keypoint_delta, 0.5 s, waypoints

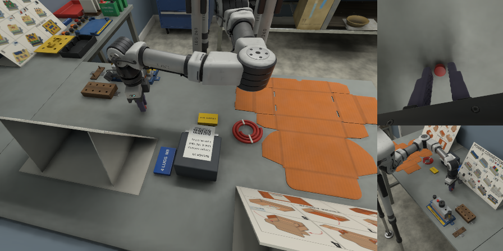R -211 502 471, -1 100 0, -5 0 100, 25. Base. Camera 524, -6 81 59, 100 7 0

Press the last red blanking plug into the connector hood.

R500483500499501525501501475 B500500500
